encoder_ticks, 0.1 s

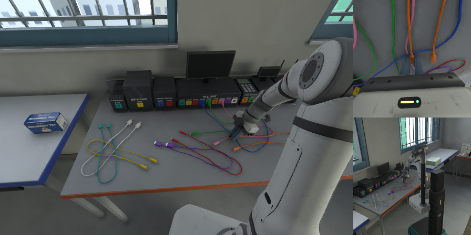R joints 2 26 113 22 54 -137, 501 49 19, -17 31 -94, -87 -49 0, 11. Torso joints 391. Base. Head 17 46. Camera 1 174 603, 66 21 -72, 30 -95 0
2074,2342,3338,2295,2659,494,11,391,0,0,2048,2246,2569

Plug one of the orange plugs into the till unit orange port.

2074,2341,3339,2295,2659,494,0,391,0,0,2048,2246,2569
